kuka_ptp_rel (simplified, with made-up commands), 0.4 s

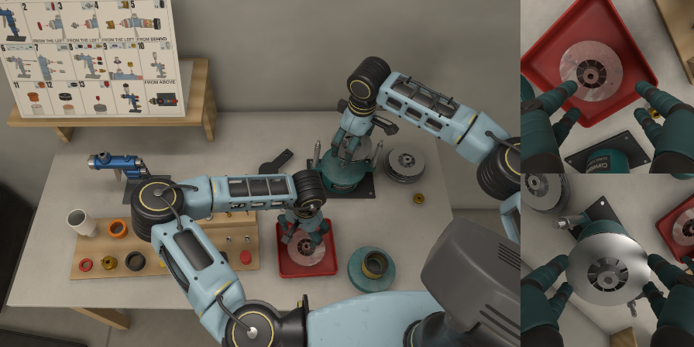R joints 97 0 -94 54 99 -92 -91, 544 20 204, -2 -1 -100, -82 58 1, 85, tips 19 -49 131, 19 52 131, -19 51 131, -19 -50 131. L joints 94 47 -111 124 -98 74 135, 366 141 72, 0 0 -100, 55 83 0, 64, tips 19 39 131, 19 -41 131, -19 -41 131, -19 42 132. Torso joints 651. Base. Camera -10 200 1032, 49 5 -87, 2 -100 -4

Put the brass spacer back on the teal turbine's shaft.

R: PTP_REL {A1 -2.65, A2 -0.12, A3 -0.58, A4 -0.22, A5 -1.66, A6 2.01, A7 0.30}
R: GRIP(70.1)
R: SET_index({index_x 0.0, index_y 1.0, index_z 0.5})
L: PTP_REL {A1 -2.24, A2 -2.50, A3 2.51, A4 -18.13, A5 4.22, A6 -0.23, A7 7.47}
L: GRIP(31.9)
L: SET_thumb({thumb_x 0.0, thumb_y -11.3, thumb_z 0.1})
L: SET_index({index_x 0.0, index_y 12.0, index_z 0.1})
L: SET_middle({middle_x 0.0, middle_y 12.4, middle_z 0.1})
L: SET_ring({ring_x 0.0, ring_y -12.6, ring_z 0.1})
